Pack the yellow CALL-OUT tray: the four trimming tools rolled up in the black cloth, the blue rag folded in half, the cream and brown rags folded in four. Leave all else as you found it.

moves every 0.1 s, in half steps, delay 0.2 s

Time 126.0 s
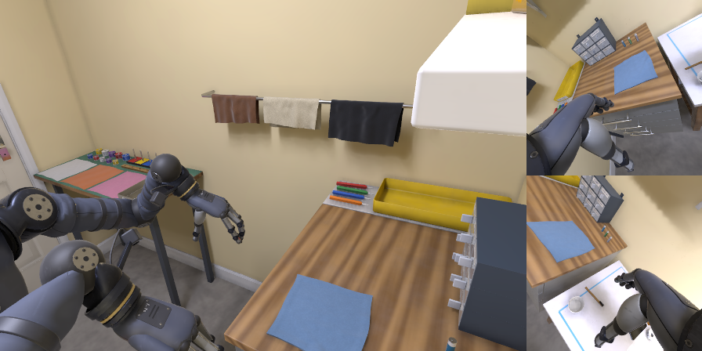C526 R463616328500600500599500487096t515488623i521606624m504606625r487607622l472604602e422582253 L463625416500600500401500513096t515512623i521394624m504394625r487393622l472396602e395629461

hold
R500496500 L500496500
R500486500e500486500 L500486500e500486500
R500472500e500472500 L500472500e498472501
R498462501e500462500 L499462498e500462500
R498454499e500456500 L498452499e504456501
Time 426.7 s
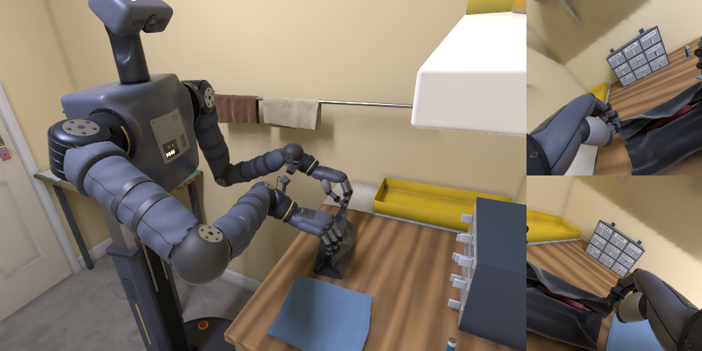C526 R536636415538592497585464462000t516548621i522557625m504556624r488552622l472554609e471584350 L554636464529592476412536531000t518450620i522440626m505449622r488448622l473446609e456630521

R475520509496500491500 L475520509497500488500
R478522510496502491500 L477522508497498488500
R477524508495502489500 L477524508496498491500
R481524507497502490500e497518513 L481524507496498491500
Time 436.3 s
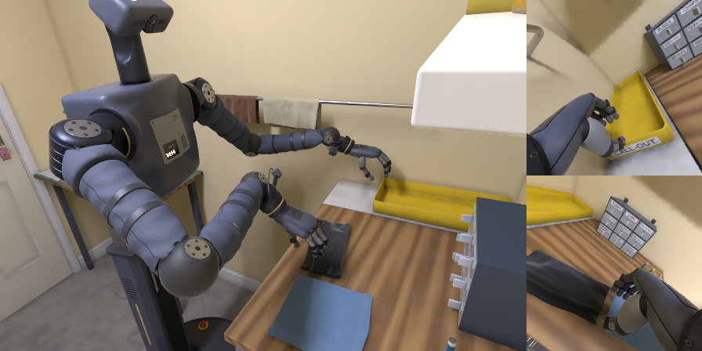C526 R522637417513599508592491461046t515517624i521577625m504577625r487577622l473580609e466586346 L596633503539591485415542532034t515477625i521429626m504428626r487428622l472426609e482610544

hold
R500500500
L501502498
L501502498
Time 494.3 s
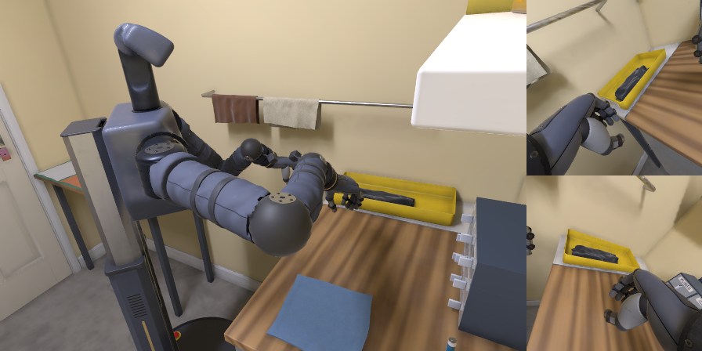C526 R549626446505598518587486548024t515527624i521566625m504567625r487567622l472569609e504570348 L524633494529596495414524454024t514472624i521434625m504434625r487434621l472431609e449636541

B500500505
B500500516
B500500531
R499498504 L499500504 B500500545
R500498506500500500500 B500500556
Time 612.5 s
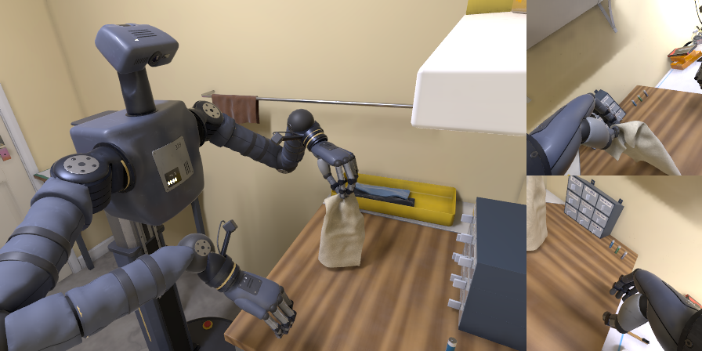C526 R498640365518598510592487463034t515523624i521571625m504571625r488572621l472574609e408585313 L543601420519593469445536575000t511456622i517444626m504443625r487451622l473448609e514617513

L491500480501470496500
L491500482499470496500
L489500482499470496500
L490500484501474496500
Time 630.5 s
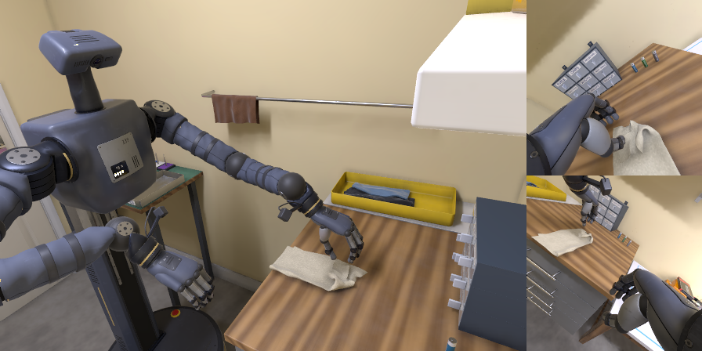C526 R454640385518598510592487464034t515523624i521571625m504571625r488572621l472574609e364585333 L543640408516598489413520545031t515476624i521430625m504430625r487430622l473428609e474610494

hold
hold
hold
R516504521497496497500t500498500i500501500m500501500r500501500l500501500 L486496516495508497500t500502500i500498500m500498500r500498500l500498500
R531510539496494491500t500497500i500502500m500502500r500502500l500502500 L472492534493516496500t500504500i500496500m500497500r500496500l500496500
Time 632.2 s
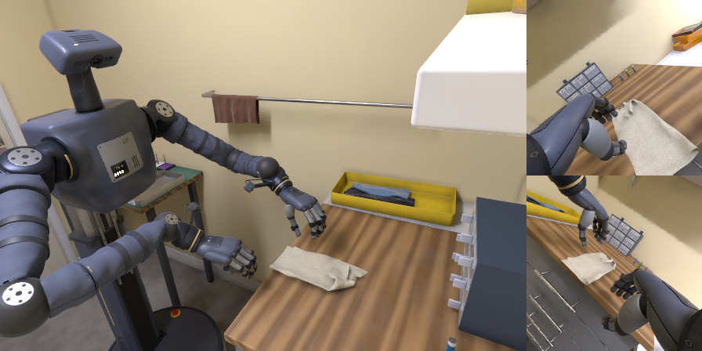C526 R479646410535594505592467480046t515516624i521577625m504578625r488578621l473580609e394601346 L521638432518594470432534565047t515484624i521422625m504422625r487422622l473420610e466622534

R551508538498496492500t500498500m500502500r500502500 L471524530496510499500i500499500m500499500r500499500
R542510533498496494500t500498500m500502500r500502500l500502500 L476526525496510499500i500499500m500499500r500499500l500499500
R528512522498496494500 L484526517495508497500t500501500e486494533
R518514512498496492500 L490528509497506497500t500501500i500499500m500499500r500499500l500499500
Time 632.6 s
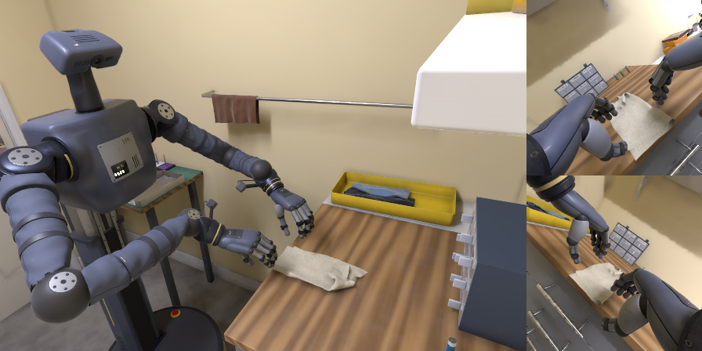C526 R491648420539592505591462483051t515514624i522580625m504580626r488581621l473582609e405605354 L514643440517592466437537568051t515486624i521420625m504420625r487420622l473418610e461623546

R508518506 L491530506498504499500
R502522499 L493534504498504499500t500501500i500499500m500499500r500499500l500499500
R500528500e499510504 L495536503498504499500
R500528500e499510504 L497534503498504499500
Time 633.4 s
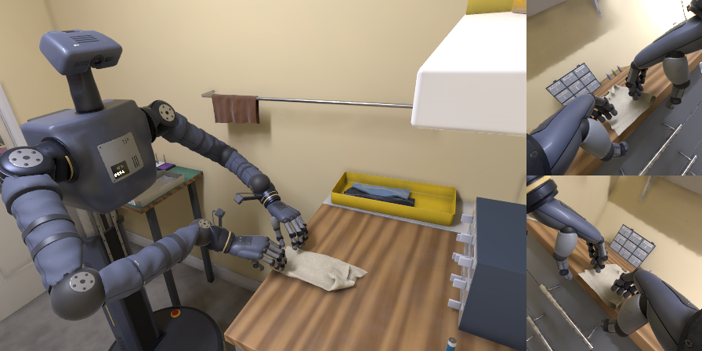C526 R496657423543590505590458486053t515513624i522581625m504581625r488582621l473584609e406610359 L510656443517590461444542571053t515487624i521419625m504419625r487418622l473416610e455624553

hold
hold
hold
R500498500
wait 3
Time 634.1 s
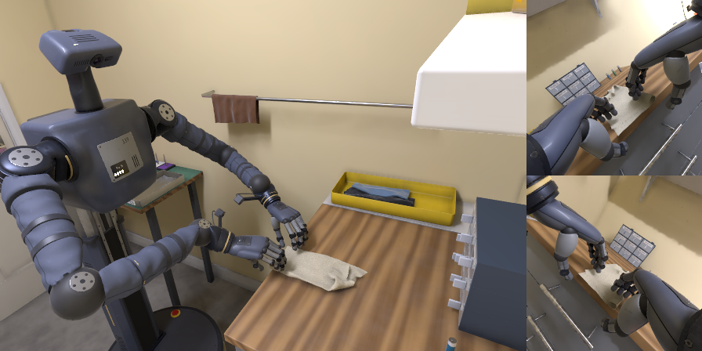C526 R496656424543590505590458486053t515513624i522581625m504581625r488582621l473584609e406610359 L510656443517590461444542571053t515487624i521419625m504419625r487418622l473416610e455624552

R500504500 L500504500
R500510500 L500508500
R498512501 L500510500
R498510501 L500510500
R500510500 L500510500
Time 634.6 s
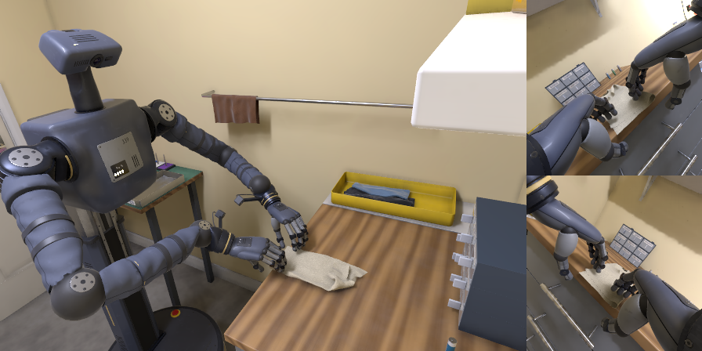C526 R496658423543590505590458486053t515513624i522581625m504581625r488582621l473584609e406611360 L510657443517590460444542571053t515487624i521419625m504419625r487418622l473416610e455625552

R500510500 L500510500
R500506500 L496506501
L490502503
L489500505
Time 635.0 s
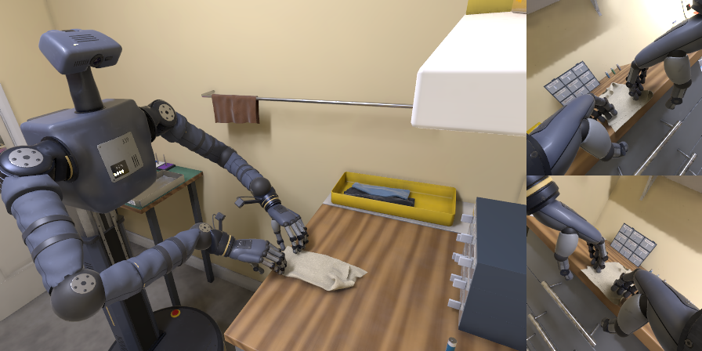C526 R496659424544590505589457486053t515513624i522581625m504581625r488582621l473584609e406612360 L510659443517590461444542571053t515487624i521419625m504419625r487418622l473416610e455625552

R500504500 L491500506
L491500506
L491502504
L491502504
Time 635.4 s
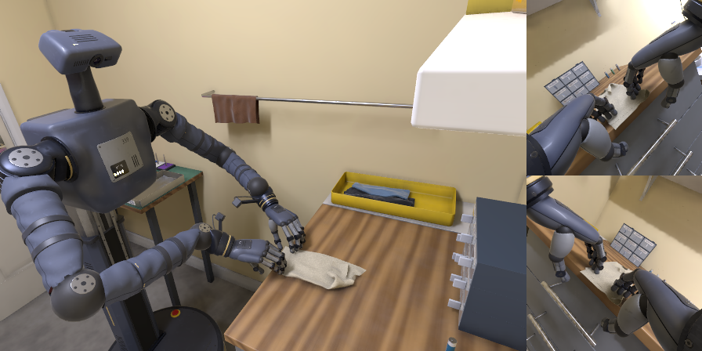C526 R496660424544590504589457486054t515513624i522581625m504581625r488582621l473584609e406612360 L508659444517590460444542571053t515487624i521419625m504418625r487418622l473416610e453626553

Rm501500500 L491500504
L495500503
hold
hold
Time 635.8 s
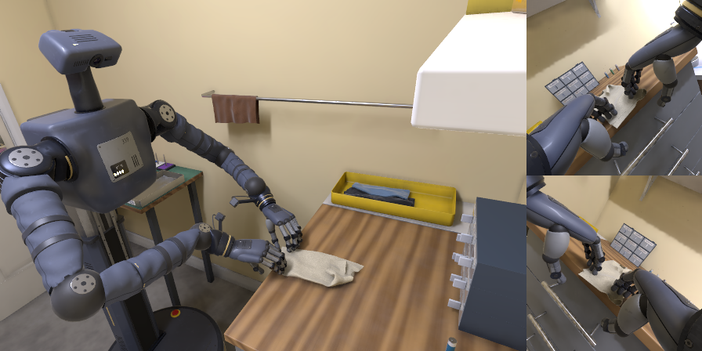C526 R496660424544590504589457486054t515513624i522581625m504582625r488582621l473584609e406612360 L506659445517590460444542571054t515487624i521419625m504418625r487418622l473416610e452626555

Rm500499500
L500494500502498501500t500501500i500499500r500499500l500499500
L498482501508498506500
L498474499513496511500t500502500i500498500m500499500r500498500
Rm499499501 L499470498518494512500
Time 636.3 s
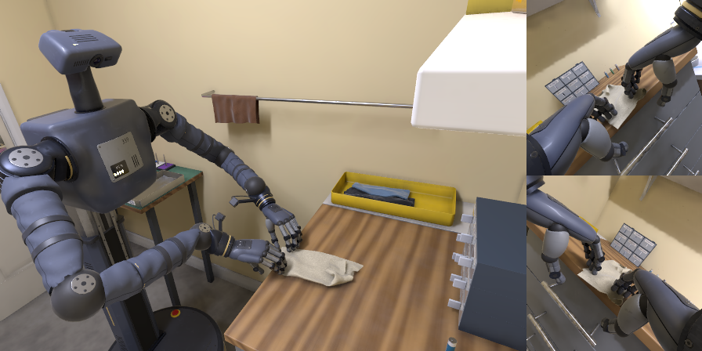C526 R496660424544590504589457486054t515513624i522581625m505582625r488582621l473584609e406612360 L506659445517591461443541571054t515487624i521419625m504418625r487418622l473416609e452626555

L503470495518490512500t500502500i500498500m500497500r500498500l500498500
L508468492518486512500m500498500
Rm500498500 L514472490519482510500t500503500i500498500m500497500r500498500l500498500
L517480487517480510500t500502500
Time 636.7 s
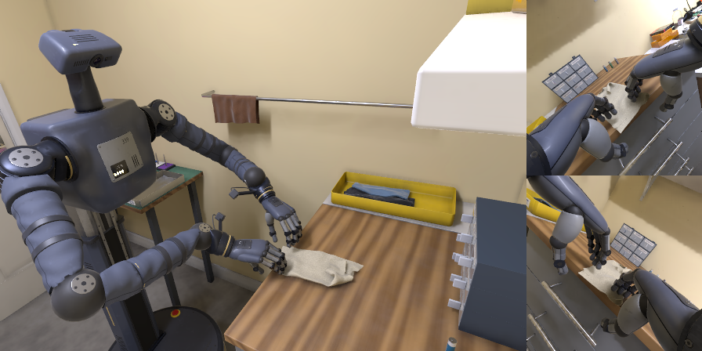C526 R496660424544590505589457486054t515512624i522581625m504582625r488582621l473584609e406612360 L506653445510596473436528572057t515489624i521417625m504417625r487416622l473414609e457624551

L525488483515478509500t500503500i500497500m500498500r500497500l500498500
L532494481512476505500
L539496482511474503500t500503500i500497500m500497500r500497500l500498499
L541498481510474506500m500498500
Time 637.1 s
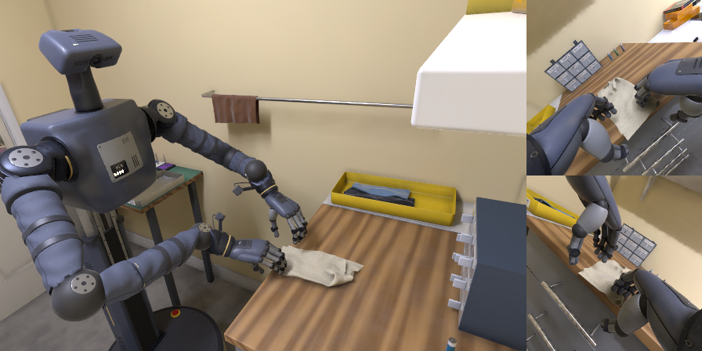C526 R496660424544590504589457486054t515512624i522581625m504582625r488582621l473584609e406612360 L509649443506599486424514564062t515492624i521415625m504414625r487414622l473412609e463623540

L540498479510474506500t500503500i500498500m500497500r500498500l500497499
Rm500498500 L538500480509474504500
L535504483509474502500t500503500i500497500m500497500r500497500l500498499
L533512485507474502500t500502500i500498500
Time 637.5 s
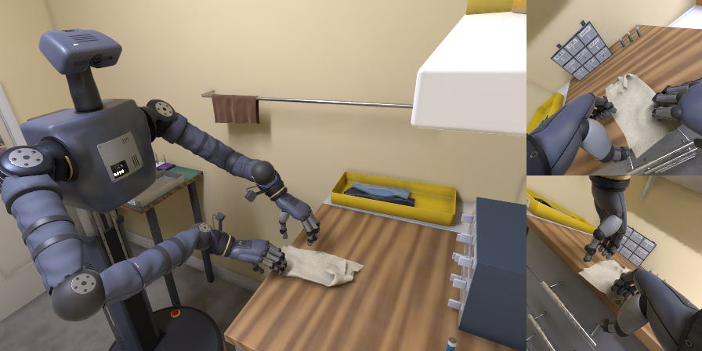C526 R496660424544590504589457486054t515512624i522581625m504582625r488582621l473584609e406612360 L518648439504600495413506549068t515495624i521412625m504412625r487411622l473409608e467623527

L533518485507472502500t500502500i500497500m500498500r500497500l500498499
L534520487507472504500
L524516490507480502500t500501500m500499500
L511508495
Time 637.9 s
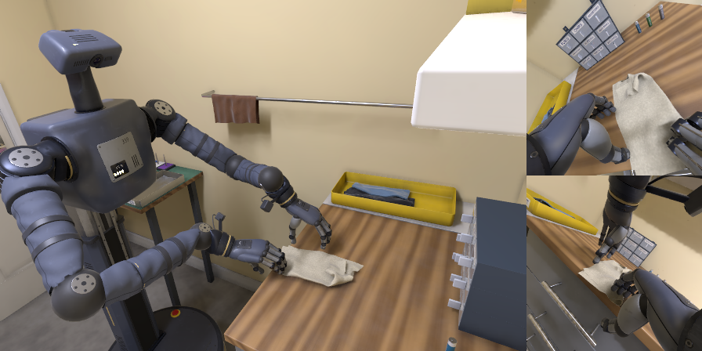C526 R496660424544590504589457486054t515512624i522581625m504582625r488582621l473584609e406612360 L525650436502600501405501530073t515497624i521409625m504409625r487408622l473407607e469621515

L502502499500498500500
Rm500498500
hold
L500504500t500501500m500499500
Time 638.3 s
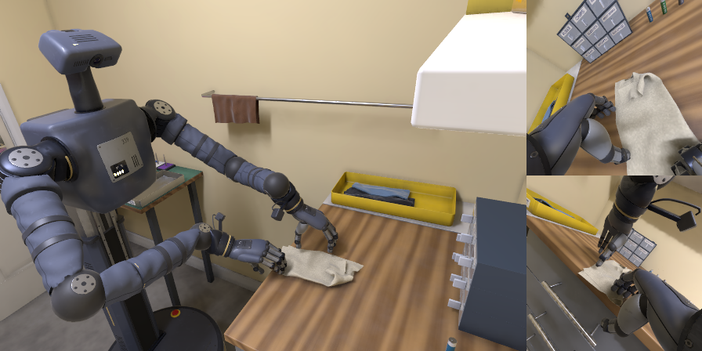C526 R496660424544590505589457486054t515512624i522581625m504582625r488582621l473584609e406612360 L529653435500600504402499521075t515498624i521408625m504408625r487407622l473406607e470620510

L500510500
L500512500t500501500i500499500m500499500r500499500l499499500
L500512500499498498500
L500514500t500501500i500499500m500499500
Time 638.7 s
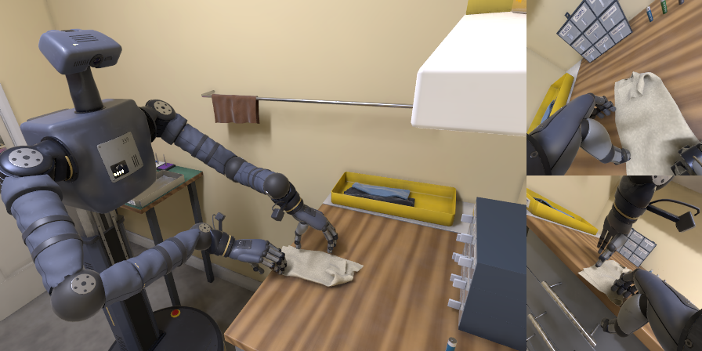C526 R496660424544590505589457486054t515512624i522581625m504581625r488582621l473584609e406612360 L529654435500600504402499521076t515499624i521408625m504407625r487407622l473406607e469621510

L499514498
L498510501t500502500i500498500m500498500r500498500l500499499
L496504501500502500500m500498500
L497504503t501504500i500496500m500496500r501496500l500497499
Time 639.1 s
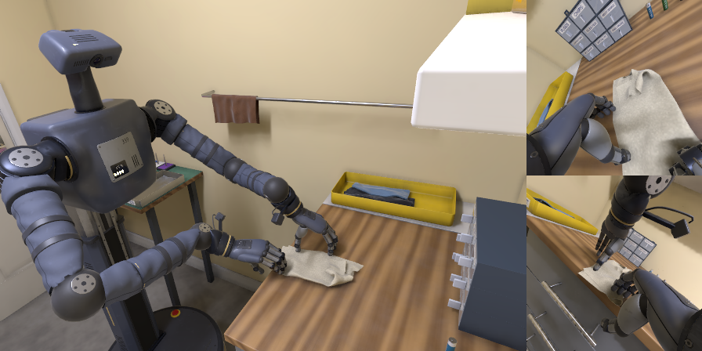C526 R496660424544590505589457486054t515512624i522581625m504581625r488582621l473584609e406612360 L529656435501600503402500520078t515500624i521407625m504407625r487406622l472405607e469622510

L497504503500502500500t501504500m500496500
L497504503501504502500t501506500i500496500m500495500r500497500l500495498
L497504503t501505500r500498500l500496498
L497504503500502500500t500506499i500497500m501495500r500497500l500496498e504498509
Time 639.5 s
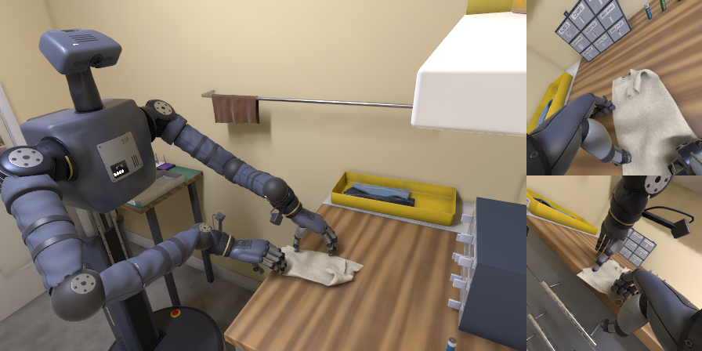C526 R496660424544590505589457486054t515512624i522581625m504582625r488582621l473584609e406612360 L528656435501600503402500521085t515503624i521403625m504403625r488403622l472404607e468622511

L497504503t500504499i500497500
Rm500497500 L497504503500502500500t500505498i500496499m501495500r500497500l499497498
L497504503m500496500
L497504503500502500500t500504498i500496498m500495500r500497500l499497498
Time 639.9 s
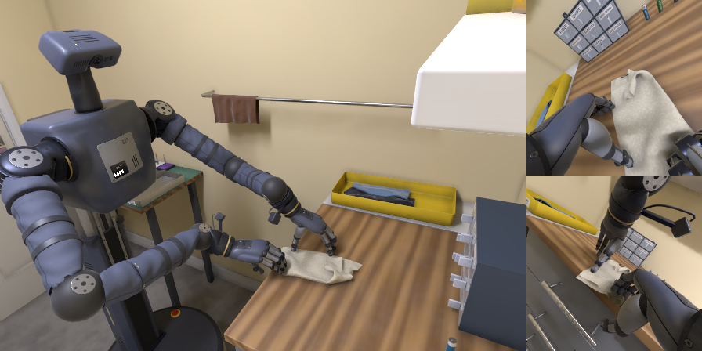C526 R496660424544590505589457486054t515512624i522581625m504582625r488582621l473584609e406612360 L527656435501600503403500523095t515509624i521399625m504398625r488399622l473400605e469622512

Li500498500
L499504502501502502500t499500501i500500501r500498500
Lt499498501m499499500
Lm499500500
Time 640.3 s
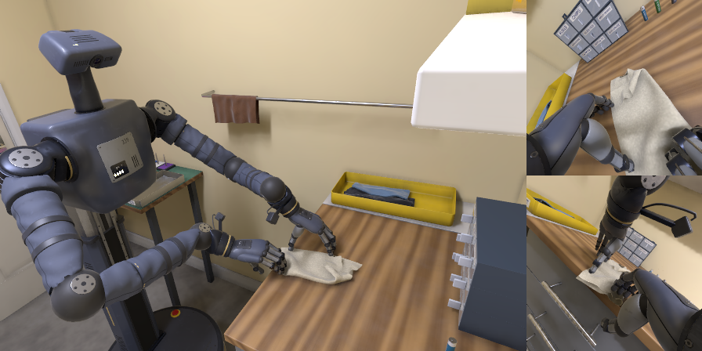C526 R496660424544590505589457486054t515512624i522581625m504582625r488582621l473584609e406612360 L526657436501600503403501524096t516513622i521394624m505393625r488396622l472401605e469622513

Lt500497501m499501500
Lm500502500
L501500502501500496500
L499496502499500490500m500502501
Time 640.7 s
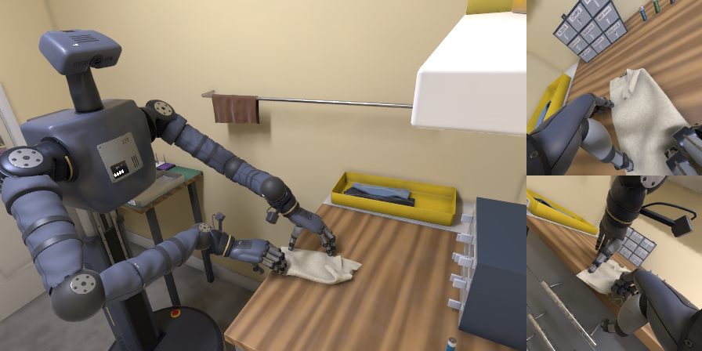C526 R496660424544590505589457486054t515512624i522581625m504582625r488582621l473584609e406612360 L526657436501600503403500525096t515512623i521395625m504392625r488395622l472400605e469622513

R498504501 L497494503497502488500
R495504503 Lm500501500
R491504504 L499500502499500496500
R491504504 L498500501t500499500
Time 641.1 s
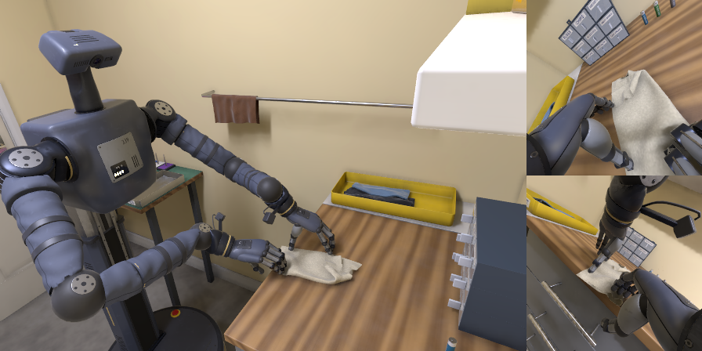C526 R496660424544590505589457486054t515512624i522581625m504582625r488582621l473584609e406612360 L526656436507600502403506525096t515511623i521396625m504394626r488395622l472400605e468623515

R491504504 L496500501
R491504504 L496500501499500498500
R489504507 Lt500501499i500499500r500499500l500496498
R489504507m500496499 L499500502
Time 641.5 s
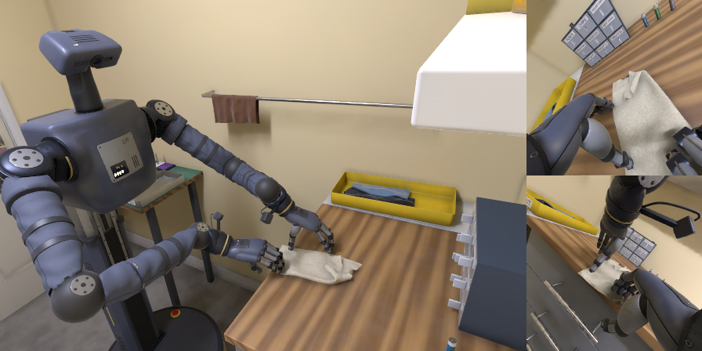C526 R494660425544590504589457486054t515512624i522581625m504582625r488582621l473584609e405613360 L525655436508600502404508525096t515509624i521396625m504395625r488395622l472400605e468624516

R491504504 L497500503499500498500t501500499
R491504504 Lt500501501
R493504504 L498500501
Rm500497500
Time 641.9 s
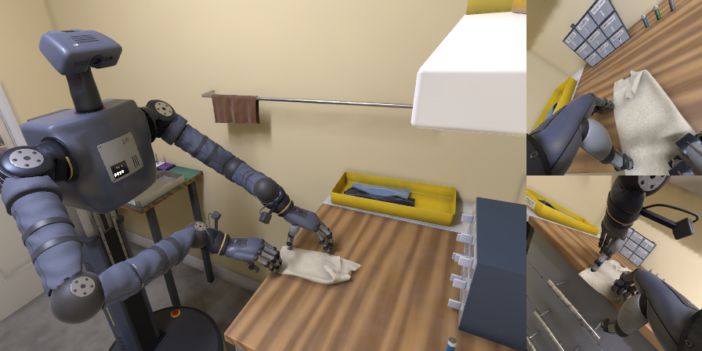C526 R492660426544590504589457486054t515512624i522581625m504581625r488582621l473584609e404614360 L525655437510600501404509525096t515510623i521396625m504395625r488394622l472396603e467624517

R498504501 Lt500501500
Re504494499
hold
hold
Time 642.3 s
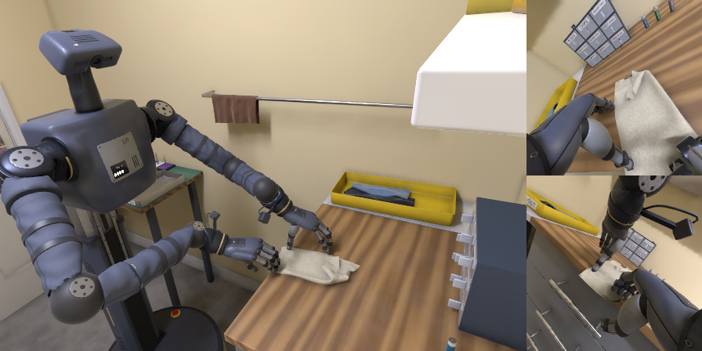C526 R492660426544590504589457486053t515512624i522581625m504581625r488582621l473584609e404614360 L524655437510600501404509525096t515511623i521396625m504395625r488394622l472396603e467624517

hold
L498484501
L498468501t500499500i499500500r500503500l500502501
L499468502498506499500i499500500m500501500r500501500l500501501
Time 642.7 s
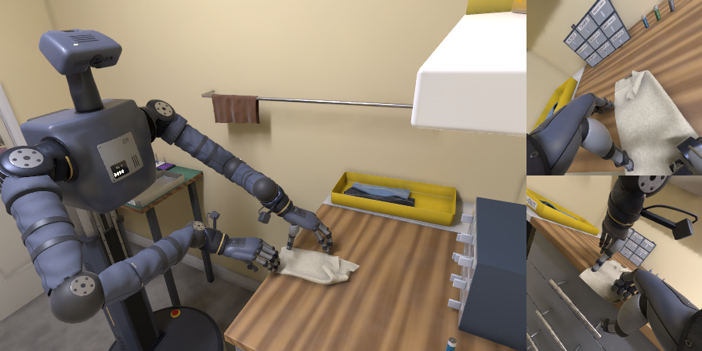C526 R491660426544590504589457486054t515512624i522581625m504581625r488582621l473584609e405613360 L524655437510600501404509525096t515511623i521396625m504395625r488394622l472396603e467624517

L493478506495512497500t500497501i500502500m500503500r500503500l500502501
L488488509493518496500
L481492513490526494500t500496501i501503500m500504500r500503500l500502501
Rm500497501 L473494517488530493500t500492502i500503501m500501500r500502500l499500500
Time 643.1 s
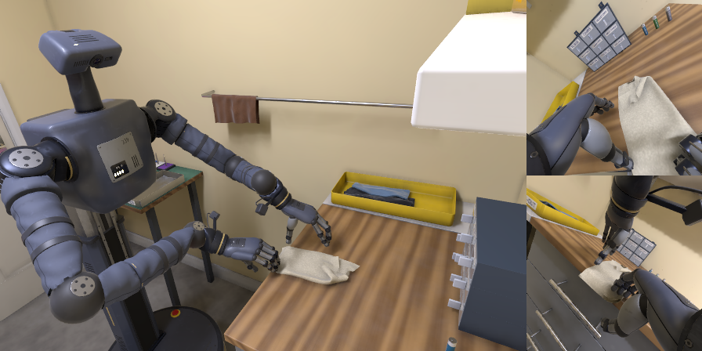C526 R491660426544590505589457486054t515512624i522581625m504581625r488582621l473584609e405613360 L524649438511599499405511529096t515510624i520397625m504396625r488396622l473398604e468623520

L470496520488528493500t500497500i500503500m500503500r500503500l499501500
L468498521488528493500t500496501i500504501r500503500
L468498521488528493500t500489502i500507501m500504501r500504500l500501500
L472502520486526493500t500500499i500499500m500501500r500503500
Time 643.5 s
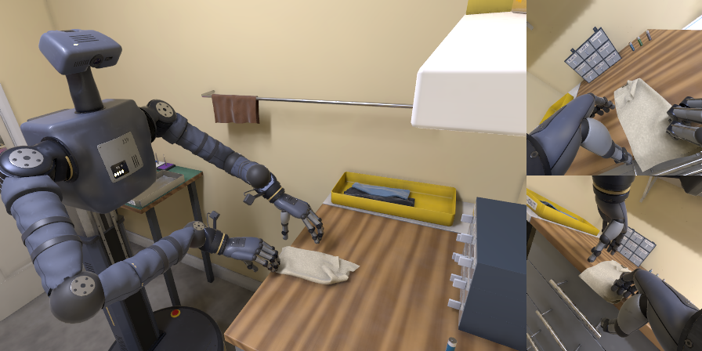C526 R491659426544590504589457486054t515512624i522581625m504581626r488582621l473584609e405613360 L518648441515598488414519547088t515503625i521402626m504400625r488400622l473403606e465624532

L474506519483524492500t500495500i500502500m500502500r500504500l499500500
Rm501498499 L474512519483520490500t500507498i500499499m500503500
R500504500t500499500i499501500r500501500l500501500 L474518519481518490500t500501499i500502499m500505500r500505500l499500500
R498494501m501499499 L476524521481516490500t500500499i500502499m500505500e469494556
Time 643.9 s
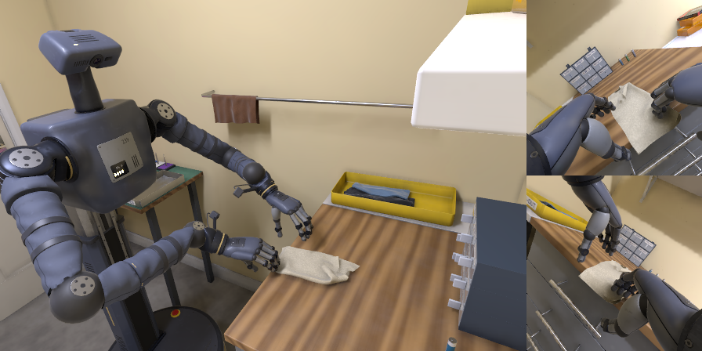C526 R491659426544590504589457486053t515512624i522581625m504581626r488582621l473584609e405613360 L512648444517595475426529561080t515499626i521404626m504403625r488404622l473407608e460624547

R498484501i500502500m500499500r500501500l500501500 L478526518480516489500i500504500m500505500r500504500l500501500
R499484498501502496500t500499500m500501500 L481528515480516489500t500497500i500505500m500504500r500503500
R499494498501502487500t500498500m499503500r500501500l500501500 L487528512481516490500t500496500i500505500m500505500r500504500l499501500
R497506497501502481500i500501500 L493526504481510490500t500496500i500504500
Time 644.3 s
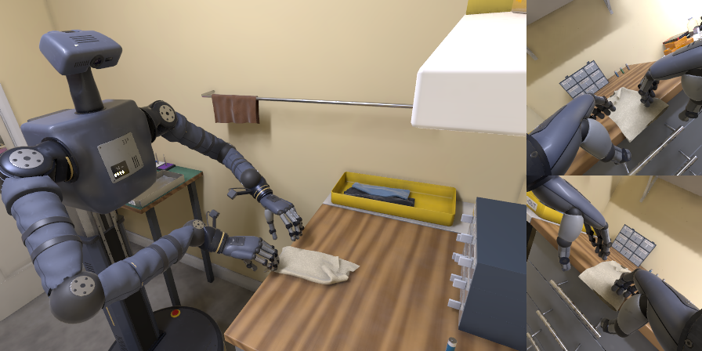C526 R491658426543590505589458486054t515512624i521582625m505580625r488583621l473585609e405613360 L506652448521589459437544564076t515499625i521408625m504409625r488409622l473410609e453623559

R497514495502504475500i500501500m500503500r500502500l500501500 L498524499480502489500t500496500i500504500m500504500r500503500l499499499
R496518493501504473500i500501500r500501500 L497524490480498489500t500496500m500502500l499498499
R498516494501504473500i500501500r500501500l500501500e476528510 L498522486480496489500r500502500l499498499
R503512495502502477500t500499500 L500514484485496491500t500488500i500506500m500504500
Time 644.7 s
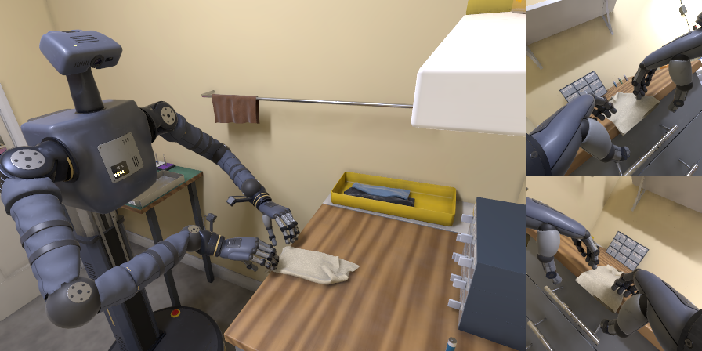C526 R491658426555583504583446484058t515510624i521583625m504583625r487584621l473586609e401618360 L505657449524580445446558561066t515495625i521414625m504414625r488413622l473415610e446626562

R508508498502502483500 L504508482490496494500t500498500i500502500m500501500
R517504495499502490500 L510502477495498495500i500499500
R530500494498500494500 L516500473498498499500
R542498495499500496500 L521498470
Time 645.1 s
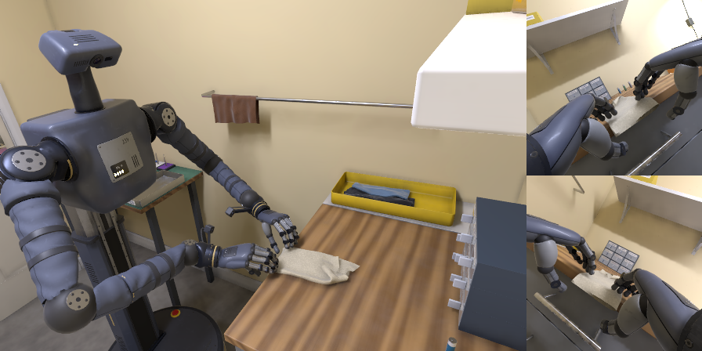C526 R492661425568573504572433481060t515510624i521584625m504584625r487585621l473587609e397623363 L505660445531571437449568553054t515487625i521419625m504417625r488415622l473416611e437635556

R545498497501500496500 L521500470498500499500
R528498497 L514500482
R508500498 L504500493500500500500
L500498500
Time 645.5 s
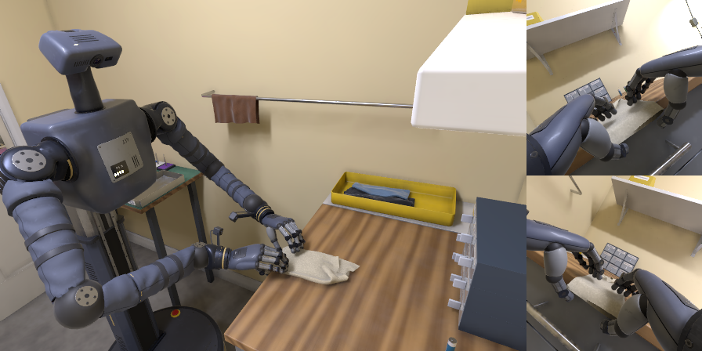C526 R501660424571570503569430481060t515509624i521584625m504584625r487585621l473587609e400623366 L509660439532570436450570551059t515490625i521416625m504416625r488415622l473416611e440637549

hold
R500500500
hold
hold
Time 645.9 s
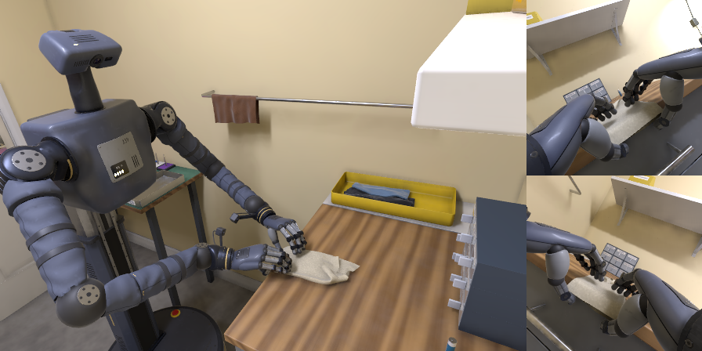C526 R502660423572570504569430481060t515509624i521584625m504584625r487585621l473587609e400623366 L510660438532570436450570551059t515490625i521416625m504416625r488415622l473416611e441637548

L501500502
hold
hold
hold
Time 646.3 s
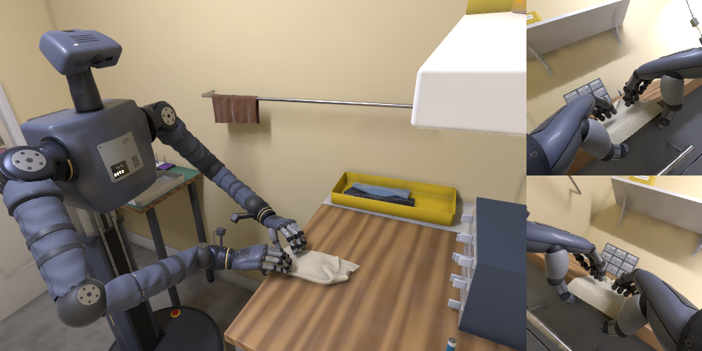C526 R502660423572570504569430481060t515509624i521584625m504584625r487585621l473587609e400623366 L510660438532570436450570551059t515490625i521416625m504416625r488415622l473416611e441637548

R504504499499502498500t500498500i500502500m500502500r500502500l500502500e507498502 L501502498498500499500t500502500i500498500m500498500r500498500l499495499
R508506498499502496500 L503504495
R511504495 L506502492t500502500
R515500494 L508498492499500498500l500497499
R508496498 L503496497
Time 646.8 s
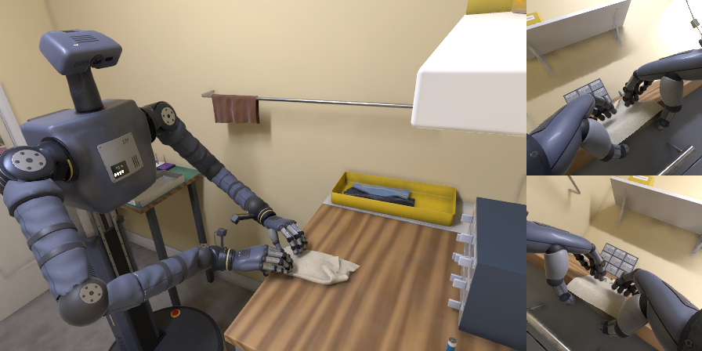C526 R503661423573569503568429481062t514508624i521585625m504586625r487586621l472589609e401623366 L510661438533569435450571550062t515491625i521415625m504415625r488414622l473413610e441638548

R495492503 L499492502
R487488505 L495488505
R489486505 L493486506l499500500
R491484504 L493486504
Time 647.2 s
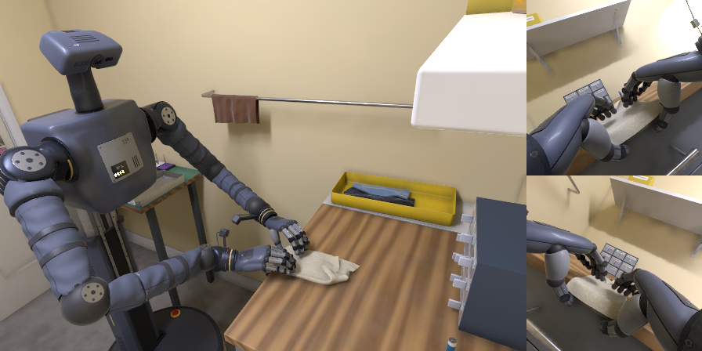C526 R504660423573569503568429481063t514508624i521586625m504586625r487586621l473589609e402623367 L511660437533569435451571550063t515492625i521414625m504414625r488413622l473411609e441637547

R492484502 L495486503
R494482502 L497484503l500498499
R496482501 L499484502
R496482501 L501484502
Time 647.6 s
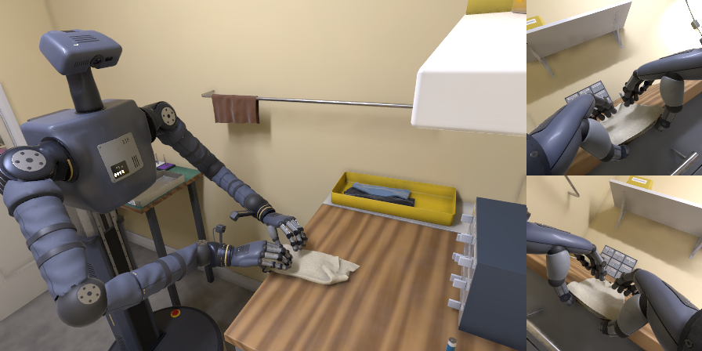C526 R502657424573569503568429481063t514508624i521586625m504586625r487586621l473589609e401622365 L510657438533569435451571550063t515493625i521414625m504414625r488413622l473413610e441637549

R500484500 L501484502l499498499
R502484499e509486494 L502486499501500502500
R504484499501498502500e508484492 L503486497l499498499
R505486497 L505484497502500501500
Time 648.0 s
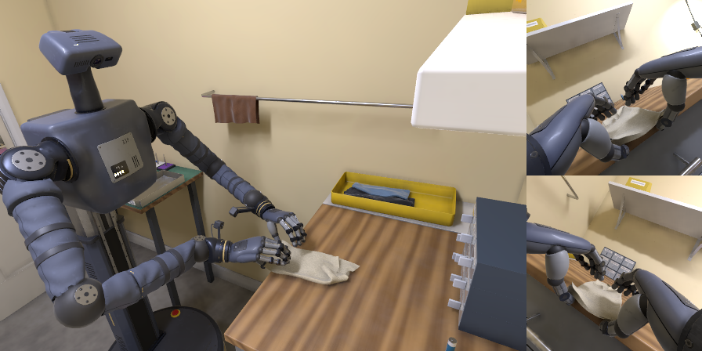C526 R501653424573569503568429481063t514508624i521586625m504586625r487586621l473589609e401621364 L510653438533569435451571550063t515493625i521414625m504414625r488413622l473415610e442636550

R505486497501500502500 L505484497l500498499
L503490497
hold
R500500500
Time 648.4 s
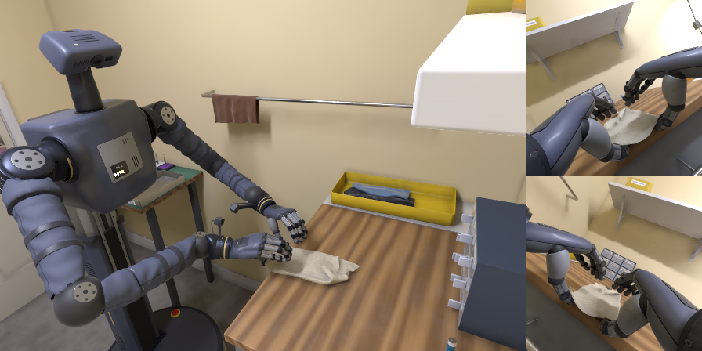C526 R502650423572569503569430481063t514508624i521586625m504586625r487586621l473589609e402619363 L511650438532570436450570551063t515493625i521414625m504414625r488413622l474417611e444634550

Ll499496499
Rt501501500r500497500l500498500 Lt500498500i500502500m500502500r500502500l498496498
R498502501t501507500i500496500m500498500r500494500l500493500 L498502501t500493500i500504500r500506500l498501498
R496502501t500504500m500497500r500497500l500499500 L497502503t500498500i500503500m500503500r500503500l499496499
R496504501501500502500t500505500m500498500r500496500l500496500 L497502503t500496500i500503500r500506500l499503498
R496504501t500513499i500493500m500496500r500496500l500495500 L497504503t501488499i500507500m500505500r500505500l500504499
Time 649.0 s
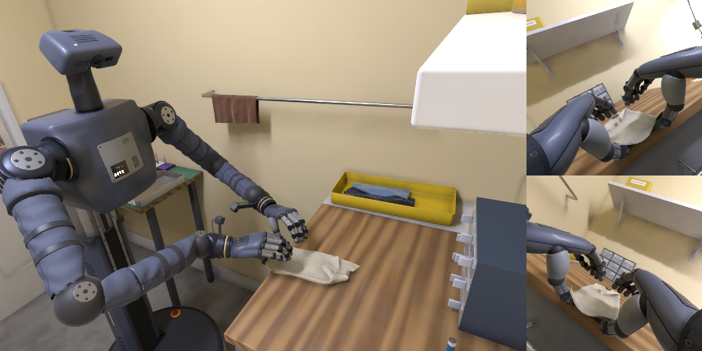C526 R502650423572570503569430481061t515510624i521585625m504586625r487583621l473585610e402619363 L511650438532570436450570551059t515490625i521416625m504415625r488416622l473416611e444634550

R496502501t500499500i500499500m500499500r500497500l500496500 L497504503t500499500i500501500m500501500l500503499
R496502501t500507499i500495500m500497500r500496500l500496499 L497504503501500502500t500492499i500506499m500504499r500505500l500504500
R496504501t500498500i500498500m500497500r500498500l500499500 Lt499501500i500502500m500504500r500501500l500501500
R496504501t500503500i500495500m500495500r500496500l500497500 L497504503t500495500i500503500m500502500r500503500l500504500
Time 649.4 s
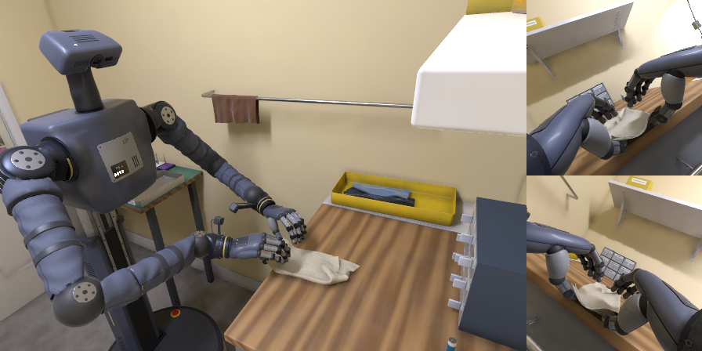C526 R501651424571570503569431481046t515519624i521579625m504582625r487579621l473580610e402619363 L510651438532570436450570551046t516482624i521422625m504419626r488422622l473420609e443634551

R496502499m500495500 L497504503502500499500t501487498i500507500m500504500r500503500l500504500
R496502501501500502500t500503500i500495500m500495500r500496500l500496500 L497502503t500497500i500505500m500505500r500504500
R496504501i500497500m500496500 L497502503
Rt500503500i500496500m500496500r500496500l500496500 L499504502t499501501i500501500m499500500r500505500l500504500
